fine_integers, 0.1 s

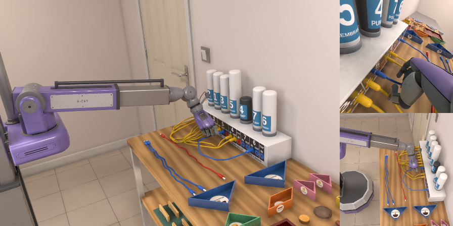R 787 -213 44, 28 14 -95, -3 -99 -15, 6, tips 18 30 104, 18 66 105, 6 36 87, -9 31 78, -18 32 70. Base. Camera 30 -1441 767, 38 85 -38, 89 -44 -11
78650,-21282,4411,-29630,771,-4218,615,1757,2969,10384,1802,6559,10471,615,3610,8663,-874,3108,7821,-1819,3228,6996,0,0,0

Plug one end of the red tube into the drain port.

76929,-21712,5725,-29592,1921,-4295,632,1760,2941,10388,1795,6520,10424,578,3659,8669,-874,3095,7763,-1787,3266,7021,23,6,3
